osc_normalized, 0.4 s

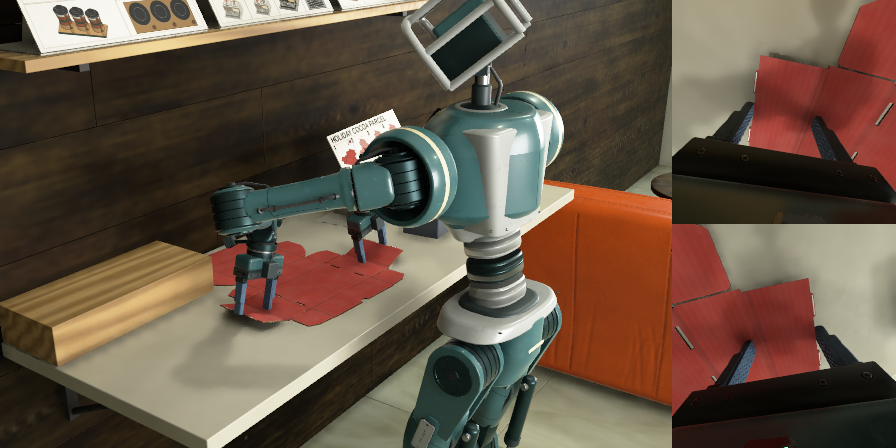R 460 -211 26, 1 -24 -97, 1 -97 24, 83. L 455 229 26, 1 24 -97, 1 -97 -24, 81. Base. Camera -780 1362 830, 62 -71 -34, -76 -65 -1

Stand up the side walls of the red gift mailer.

[0.000, 0.044, 0.053, -0.308, -0.013, 0.002, -0.43, -0.001, -0.050, 0.046, 0.299, -0.002, 0.000, -0.39, 0.000, 0.000, 0.000]
